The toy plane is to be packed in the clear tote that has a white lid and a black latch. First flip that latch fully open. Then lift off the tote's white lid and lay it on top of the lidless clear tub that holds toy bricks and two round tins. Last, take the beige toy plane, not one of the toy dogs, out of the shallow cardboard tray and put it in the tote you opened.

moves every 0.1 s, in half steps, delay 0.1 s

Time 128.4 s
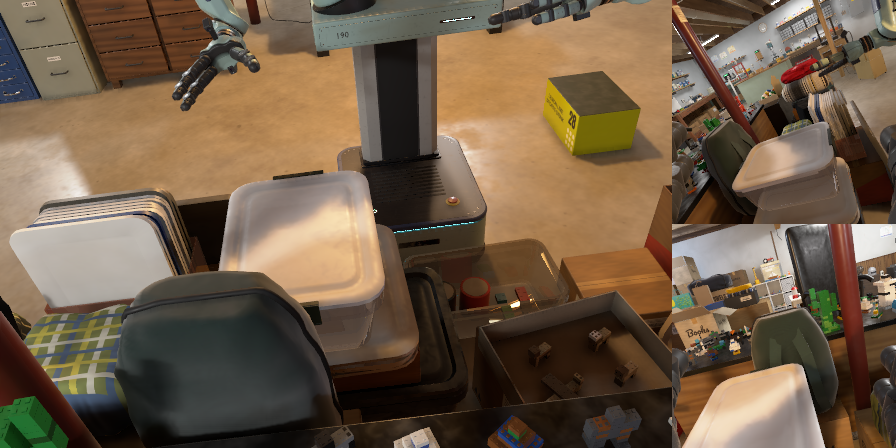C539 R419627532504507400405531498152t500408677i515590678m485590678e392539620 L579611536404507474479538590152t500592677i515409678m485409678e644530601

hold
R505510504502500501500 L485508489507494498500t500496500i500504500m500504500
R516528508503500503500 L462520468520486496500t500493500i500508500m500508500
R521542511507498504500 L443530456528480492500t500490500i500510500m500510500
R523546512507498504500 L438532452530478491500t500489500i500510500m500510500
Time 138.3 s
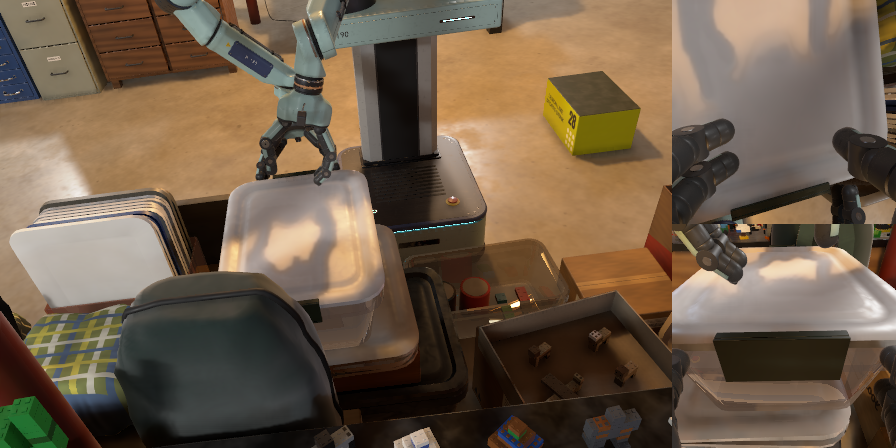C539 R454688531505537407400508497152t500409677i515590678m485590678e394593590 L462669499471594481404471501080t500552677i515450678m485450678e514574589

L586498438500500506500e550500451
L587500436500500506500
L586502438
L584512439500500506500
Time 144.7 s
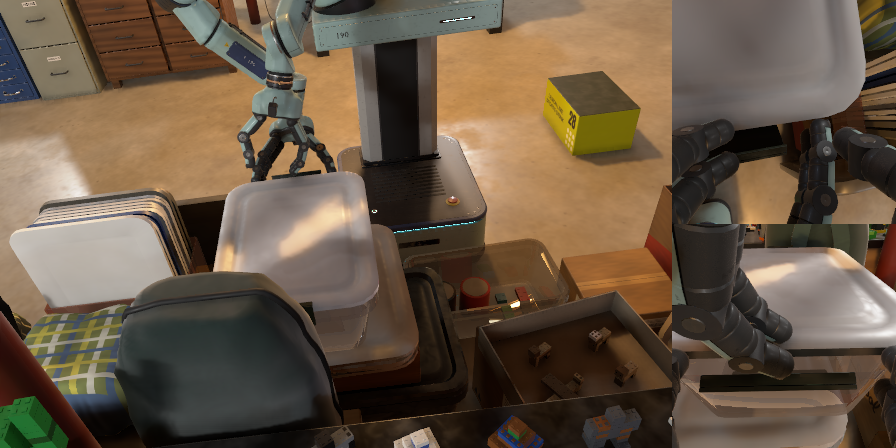C539 R452688527504537407400508499152t500409677i515591678m485590678e395592589 L441678525477593472403477504080t500552677i515450678m485450678e496575615

Le516476478
Le515480480
Rt500500499 Le516480476
Le517482474
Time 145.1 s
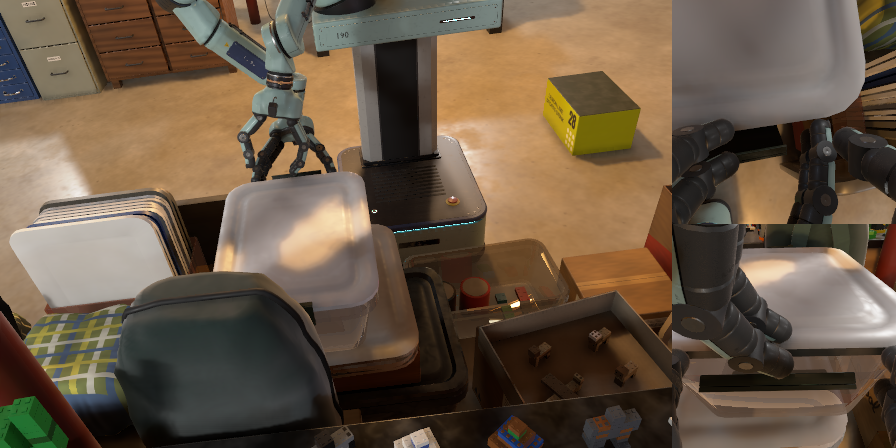C539 R452688527504537407400508499152t500409677i515591678m485590678e395592589 L441678525477593472403477504080t500552677i515450678m485450678e499570610

Le516484476
Le513490481
Rt500500501 Le515488480
Le516490478
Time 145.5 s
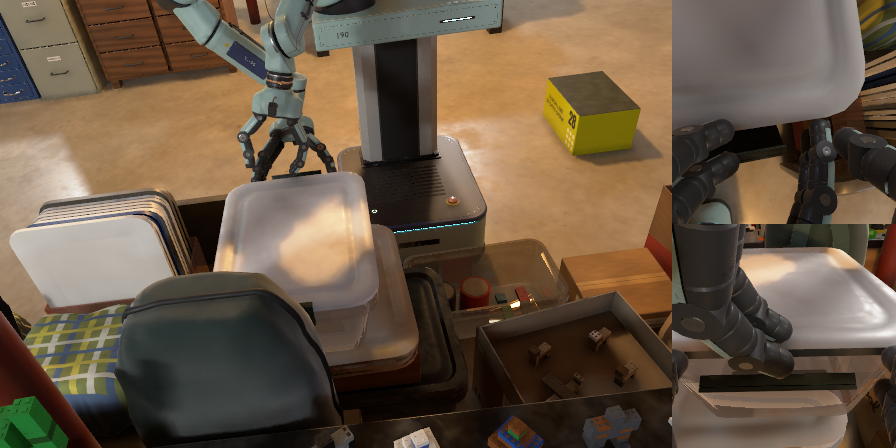C539 R452688527504537407400508499152t500408676i515591678m485590678e395592589 L441678525477593472403477504080t500552677i515450678m485450678e503567606

Le518488479
Le516492478
Le515494480
Le515496480
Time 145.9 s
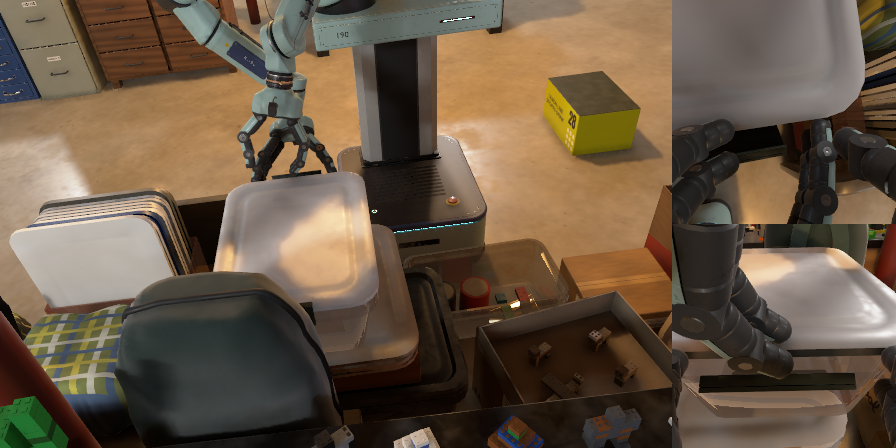C539 R452688527503537407400508499152t500408677i515591678m485590678e395592589 L441678525477593472403477504080t500552677i515450678m485450678e506565602

Ri500499500 Lt500501500i500499500m500499500e515494482
R495506528503500499500t500504500i500496500m500496500 L503500497494500498500t500504500i500496500m500496500
R488516568505500497500t500508500i500492500m500493500e472518539 L506506496488502498500t500507500i500492500m500492500
R482522593505498497500t500510500i500490500m500490500e463526555 L504512508486506497500t500510500i500490500m500489500
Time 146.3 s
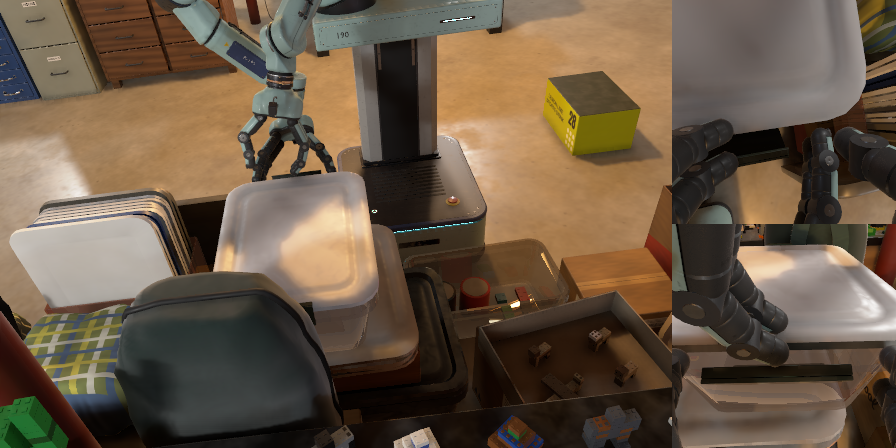C539 R451690533504539408400508499151t500412677i515586679m485586679e393593592 L442678525477592468403478505086t500555677i515446678m485448678e507564601

R481522595505498497500t500510499i500490499m500490499e462522557 L503514518487510496500t500511500i500489500m500486500
R476522585506498496500t500508499i500490499m500489499e465510556 L500522525485512493500t500512500i500488500m500482500
R465516573506498496500t500507500i500490500m500489500e470496553 L497526533480512491500t500513500i500483500m500482499
R451510558508496496500t500506500i500489500m500489500e475468544 L499534535475510492500i500481500m500485499
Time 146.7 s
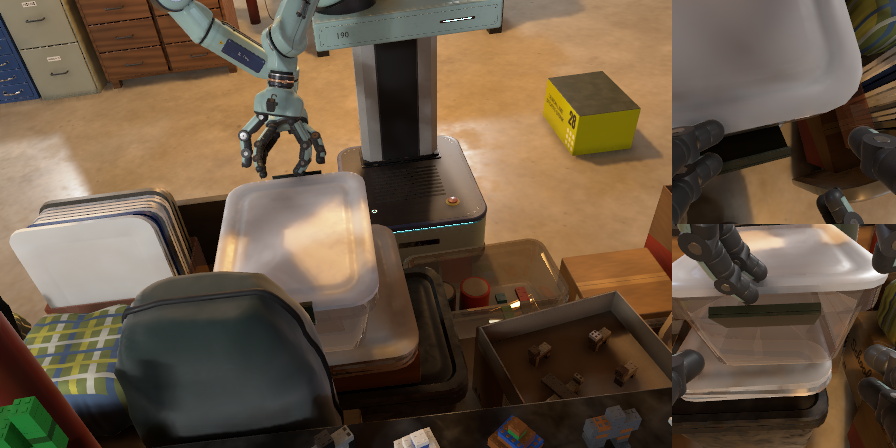C539 R445694551506542410401511498127t500424677i515573678m485573678e385596604 L441680528479588458403484516113t500569677i515438678m485429678e501563610

R439506543509496497500t500506500i500489500m500489500 L501540534475508492500i500481499m500490499
R428500527510496495500t500507500i500488500m500489500 L504540525479508493500i500484499
R417496514510496495500t500507500i500489500m500489500 L504540518484510492500t500500499i500489499m500499500
R411492506510498495500t500508500i500495500m500495500 L500526513487508496500t500499500i500503500m500502500
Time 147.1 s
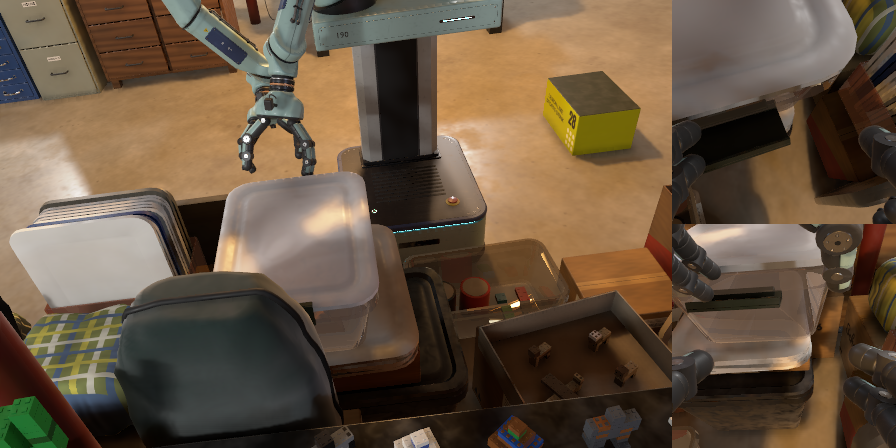C539 R430695558510548413401514496106t500432677i515559678m485559678e383583609 L441687534481582446403494525132t500574677i515419677m485420677e493570625

R414490505509498497500t500508500i500495500m500495500 L498522512t500499500i500508501m500503501
R418490498509498497500t500509500i500496500m500496500e505432510 L500518506t500500501m500505501
R427488490510496495500t500509500i500496500 L499512504t500501500m500505501
R437482481512496496500t500501500i500496500m500496500 L510482501502502501500i500502500m500507501
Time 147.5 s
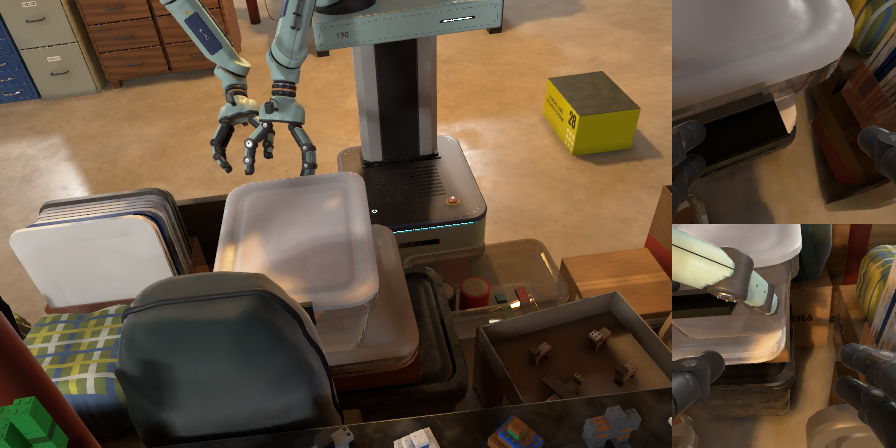C539 R414692558514553416402518495090t500442677i515554678m485554678e384569611 L441690535482581444404497527128t500574677i515426678m485421677e491574628

R446478472515496494500t500497499i500499500m500499500 L525442496501506503500m500508502
R458474461515496494500t500499499 L545424479501516503500m500506501
R467470455515496494500t500504500 L565436463504526501500m500502500
R474472451515496494500t500509500i500494500m500494500 L577460452504530499500
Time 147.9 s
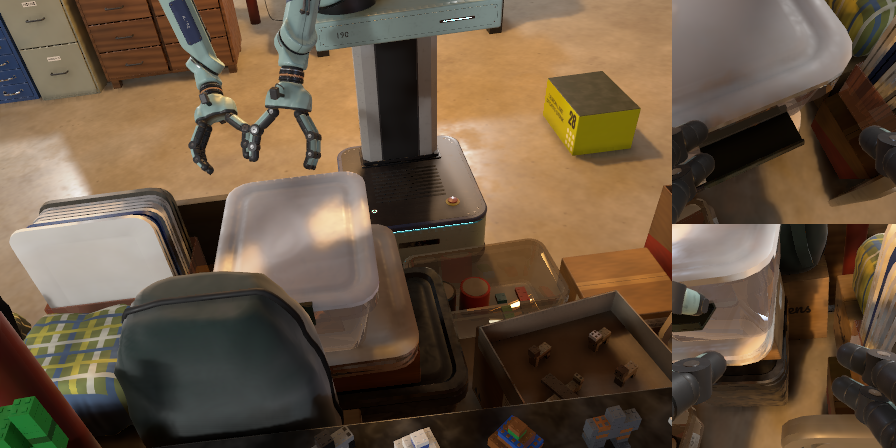C539 R404688551519560423403523494089t500442676i515553678m485553678e390557607 L449677532475581447407496537124t500574677i515428678m485429678e499556619

R478474453513496494500t500501500i500500501m500501500 L578472448503530499500m500499500
R479474457512496496500t500501500i500501500m500501500 L575478451503530499500m500499500
R480476460512498496500 L573482453504530499500
R482476460510498495500 L570484454504528499500
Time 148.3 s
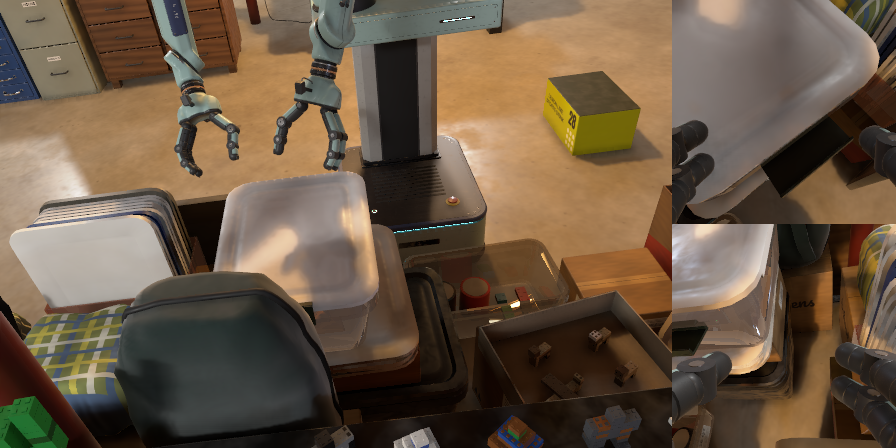C539 R399682541523566429404528494085t500445676i515553678m485553678e395549603 L465673522465582455418497557124t500574677i515427678m485428678e521544596

R483478463510496495500 L565488456502526501500
R484480467509496497500 L555492461502526501500
R485482468508498496500 L553496463504524499500
R488482466508498496500 L551498460504524499500
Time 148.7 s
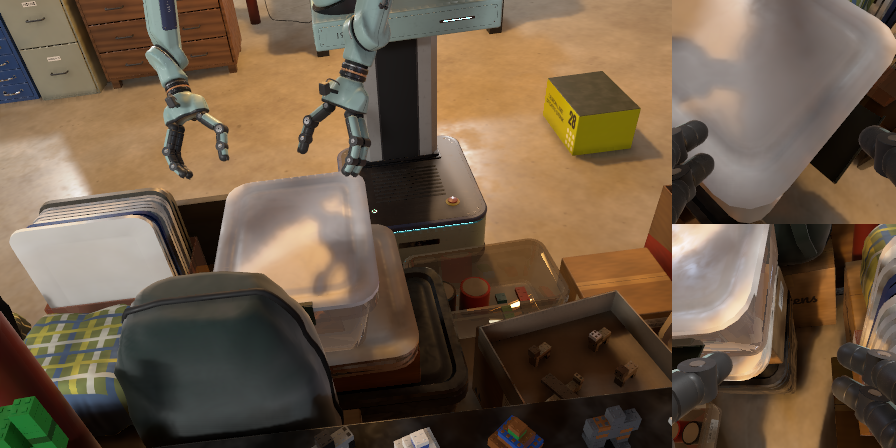C539 R396678534527570434405531494085t500445677i515553678m485553678e399546600 L477671514458583463429496571124t500574676i515427678m485428678e545543579

R491484463508498496500 L547504461502524501500
R494486460509498497500 L545508460502524501500
R499486458510496495500 L544512462502524501500
R503486453508496496500 L546512458502524501500e608568454
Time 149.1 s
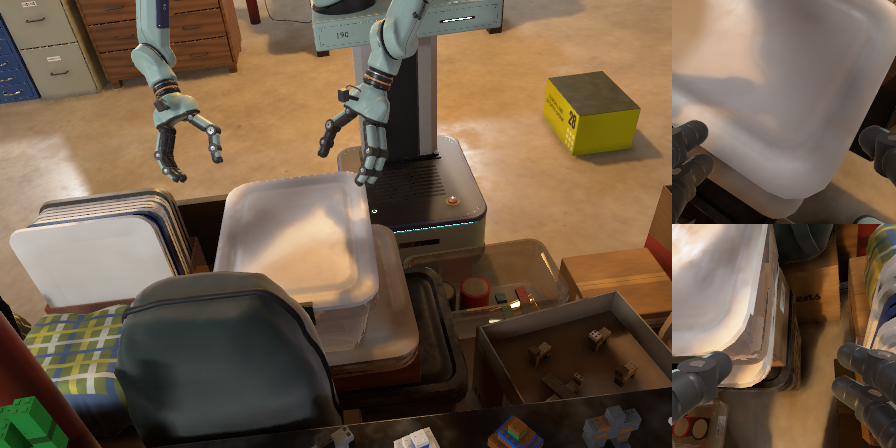C539 R395675526531573439406535494085t500445677i515553678m485553678e403545595 L486672506453584471443496582124t500574676i515427678m485428678e568552566

R511488447506498496500 L546514458502526501500e601576462
R516492440507498498500 L548516457504528499500e592584470
R523494430507498498500 L554516453504530499500
R532494422508498496500 L555518449502532501500
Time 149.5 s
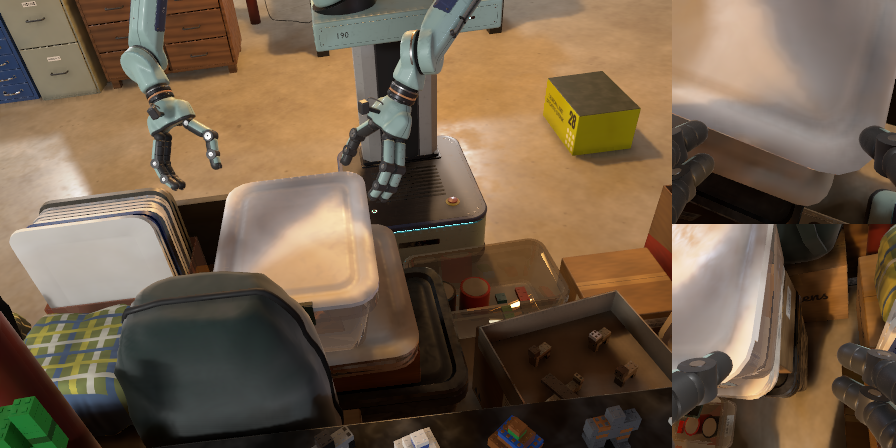C539 R398673513534575444407537494085t500445677i515553678m485553678e409547587 L496675497449584483460495592124t500574676i515427678m485428678e587569560

R536494417508498496500 L549526449502532501500
R541494410508498496500 L539536452502530501500
R541496410508498496500 L523548461500526500500
R539496414508498496500 L510554470500520500500
